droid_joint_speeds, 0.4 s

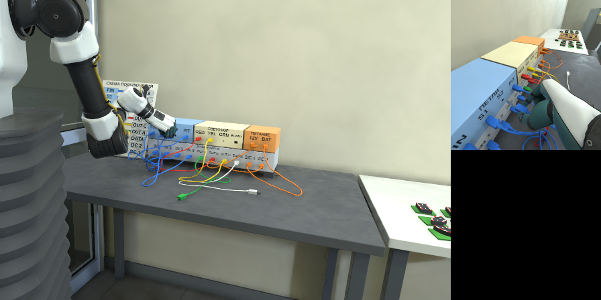R joints 17 13 88 -34 -87 118, 500 -453 149, 55 -21 -81, -36 -93 0, 5, tips 16 32 124, 16 59 126, 7 45 63, -10 43 56, -22 42 51. Torso joints 417. Base. Camera -781 -358 395, 94 -25 -23, -24 -97 6

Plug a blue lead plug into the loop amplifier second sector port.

[0.18, -0.04, -0.26, -0.06, -0.06, 0.07, 1.00, 0.000, 0.000, 0.000, 0.000, 0.000, 0.000, 0.000, 0.000, 0.000, 0.000, 0.000, 0.000, 0.000, 0.000, 0.000, 0.000, 0.000, 0.000, 0.000]
